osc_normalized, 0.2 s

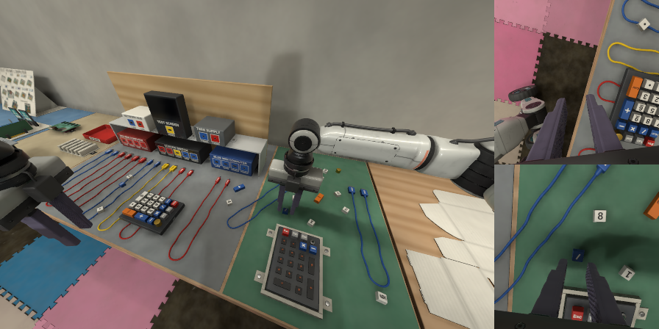R 451 -181 40, 0 0 -100, -47 -88 0, 28. L 398 336 126, 0 0 -100, 100 -9 0, 29. Base. Head -8 39. Camera 155 -12 476, 77 -11 -63, -14 -99 0

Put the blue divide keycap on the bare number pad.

[-0.019, 0.011, -0.013, 0.000, 0.000, 0.000, 0.56, 0.000, 0.000, 0.000, 0.000, 0.000, 0.000, 0.55, 0.000, 0.000, 0.000, 0.000, 0.000]
